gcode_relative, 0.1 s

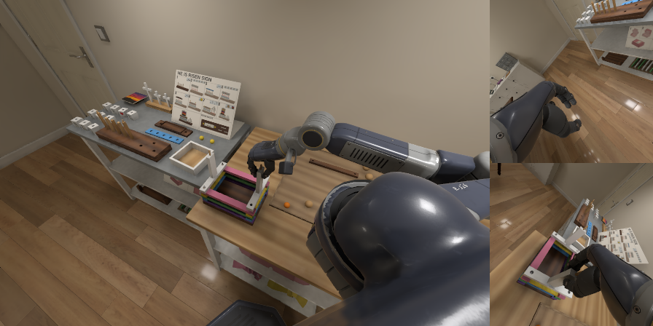R 384 -297 208, 5 -2 -100, 88 47 4, 9, tips 15 32 124, 23 55 125, 6 56 125, -10 43 56, -22 42 51. L 386 410 251, 0 0 -100, -99 -17 0, 32, tips 15 -23 124, 23 -70 125, 7 -70 125, -10 -40 66, -22 -39 59. Base. Head -34 46. Camera 98 -46 652, 57 -39 -72, -56 -83 0

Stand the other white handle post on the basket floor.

T1 G91 G1 X-0.2 Y-0.1 Z-0.8 A0.0 B0.0 C0.0 S0.0
T1 M100 (thumb) 0.2 3.5 -1.6
T1 M100 (index) -0.6 -2.5 -0.6
T1 M100 (middle) -0.2 -2.6 -0.9
T2 G91 G1 X0.0 Y0.0 Z0.0 A0.0 B0.0 C0.0 S32.2
